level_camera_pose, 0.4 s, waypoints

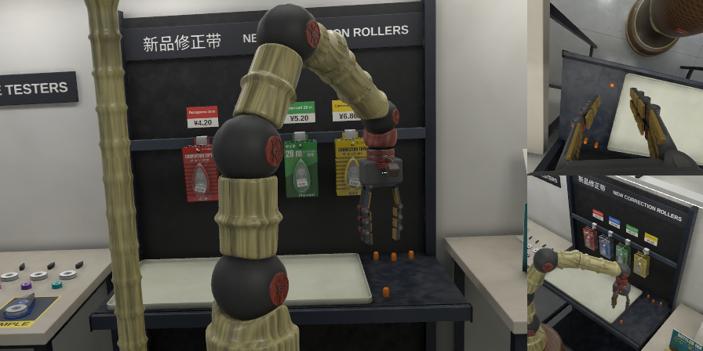R 260 404 1397, 0 100 0, -98 0 -20, 62. Base. Camera 566, -1 18 98, 100 5 0
R565601599500600500402500480062 B500500500

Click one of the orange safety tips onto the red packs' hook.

B501489500
